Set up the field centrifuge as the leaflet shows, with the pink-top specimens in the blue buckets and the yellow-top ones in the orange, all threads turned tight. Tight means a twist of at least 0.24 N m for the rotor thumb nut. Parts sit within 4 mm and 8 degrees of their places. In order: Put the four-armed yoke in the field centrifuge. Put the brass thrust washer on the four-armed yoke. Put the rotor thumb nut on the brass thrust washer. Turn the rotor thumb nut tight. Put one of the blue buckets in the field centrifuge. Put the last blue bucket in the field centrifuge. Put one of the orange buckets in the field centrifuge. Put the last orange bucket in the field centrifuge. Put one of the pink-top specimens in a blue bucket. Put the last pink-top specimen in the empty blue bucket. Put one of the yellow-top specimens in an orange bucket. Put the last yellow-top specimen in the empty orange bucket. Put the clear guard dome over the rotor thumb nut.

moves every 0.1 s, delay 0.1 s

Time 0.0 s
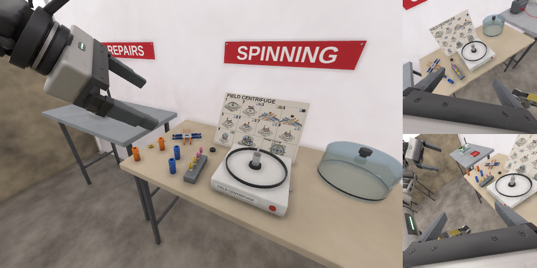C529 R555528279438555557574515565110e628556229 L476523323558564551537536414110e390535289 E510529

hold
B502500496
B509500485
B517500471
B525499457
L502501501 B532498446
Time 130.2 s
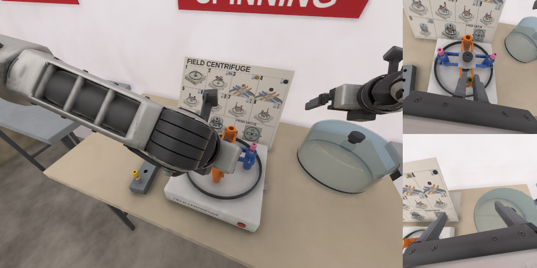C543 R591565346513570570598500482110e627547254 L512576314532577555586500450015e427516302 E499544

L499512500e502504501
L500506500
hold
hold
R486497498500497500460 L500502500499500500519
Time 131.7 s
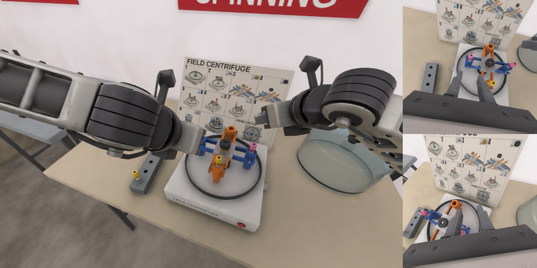C543 R540567336482571568597499525034e610563275 L492568320524576560593500463034e410512294 E499544

R445505488500486501500 L456498511501491500500e467503475
R445505488500486501500 L457498511501491500500e469505474
R445505488500486500500 L457499511501491500500e470506472
R445505488500486500500 L456499511501491500500e472506470
R446505487500486500500 L457498511502491500500
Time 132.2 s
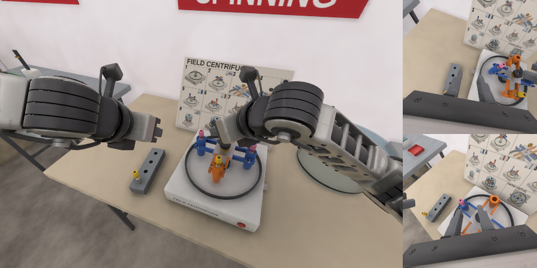C543 R509570329465571561586500550034e591569288 L467567326514575565598500479034e391514280 E499544

R446504487500486500500 L457498511502491500500
R445505487500486501500 L456499510501491500500
R445505487500487501500 L456498511501491500500
R446505487500487500500 L457498511501491501500
R446506487500486500500 L457498511501491501500
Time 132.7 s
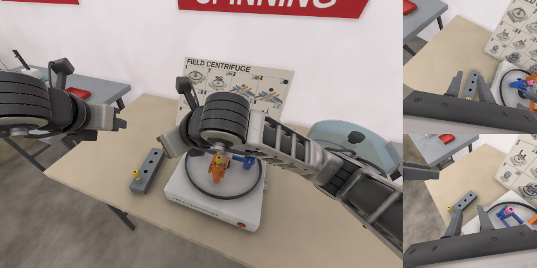C543 R476573321449571549569499572034e566571297 L441566332501573568600501498034e377521260 E499544

R448509487500486500500 L457498510501491500500e489507474
R457520489500489500500 L457498510501491500500e491505476
R468530492500492501500 L456498510502491500500e494507479
R482534496499495501500 L457498511502491500500e494507480
R492530498 L458498510501491500500
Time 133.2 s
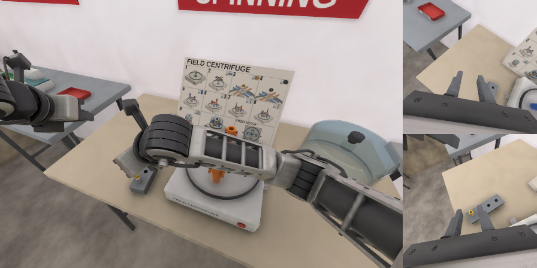C543 R455585316441571538554500584034e554574295 L417565338490571569599500515034e373525247 E499544

R499519500500499500500 L463498508501492500500
L471499507501494500500
L484499504
L495500501500499500500
hold
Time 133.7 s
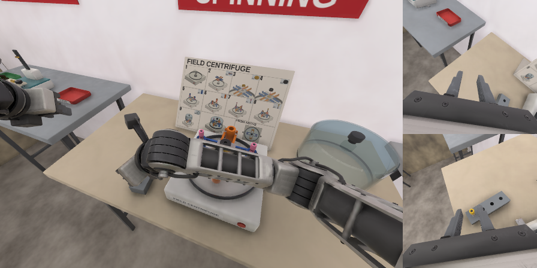C543 R455590316441571538554500584034e555576294 L404565340484571569597500523034e372527243 E499544

hold
hold
hold
L501500500
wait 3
R494509503
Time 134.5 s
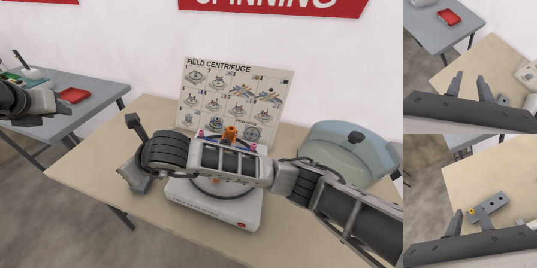C543 R455590316441571538554500584034e555576294 L404565340484571569597500523034e372527243 E499544

R490519506
R490523506
R493523504
R497521502
R499516501
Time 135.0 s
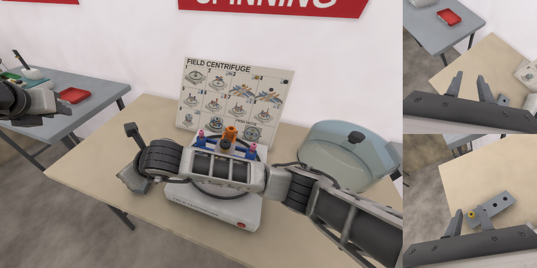C543 R451599318441571538554500584034e553578292 L404565340484571569597500523034e372527244 E499544

R500509500
hold
hold
hold
R500500500500500500478
hold
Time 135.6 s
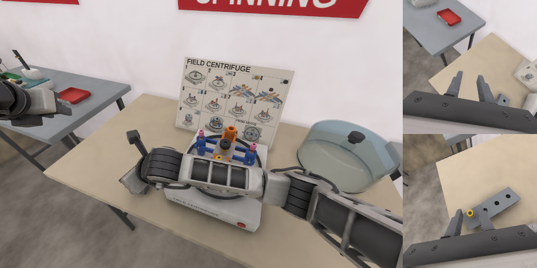C543 R450603318441571538554500584034e553580291 L404565340484571569597500523034e372527244 E499544

hold
hold
R500494500
R500485500
R500471500
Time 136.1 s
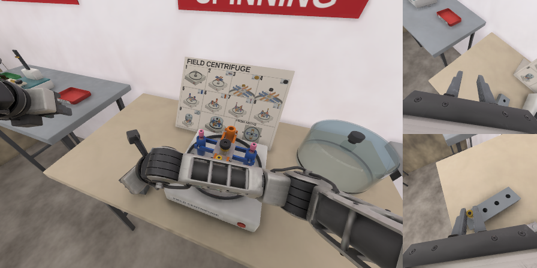C543 R451602318441571538554500584015e553580291 L404565340484571569597500523034e372527243 E499544

R500457500
R502448501500501500500
R506446503500502500500
R512447505500503500500
R519450508500505500500
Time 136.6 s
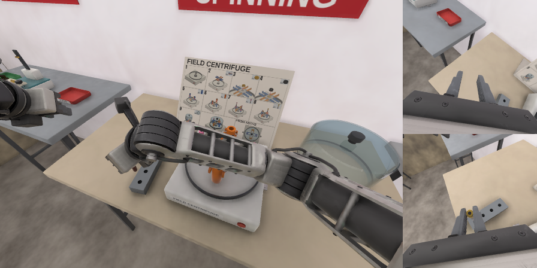C543 R452579319441571539555500584015e550570298 L404565340484571569597500523034e372527244 E499544

R527455512500507500500
R535462516500509500500
R542470519500511500500
R547478521500512500500
R550486522500513500500
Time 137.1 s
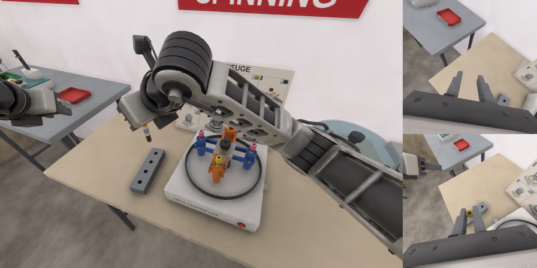C543 R468556326447571547567500575015e556560304 L404565340484571569597500523034e372527243 E499544

R552494523500514499500
R552498523500514499500e540493496
R552500523500514500500e542493493
R553500523500514500500
R553500522500514500500
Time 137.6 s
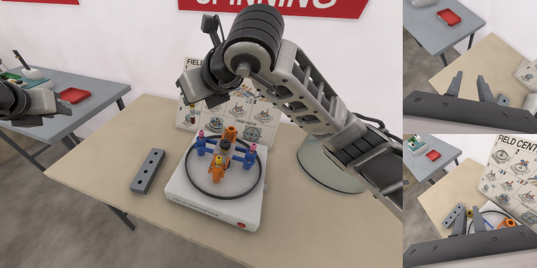C543 R497552338461571559583500555015e576557302 L404565341484571569597500523034e372527243 E499544

R550505521500513500500
R546515519500512500500
R534524514500509499500
R518529508500505499500
R506524503
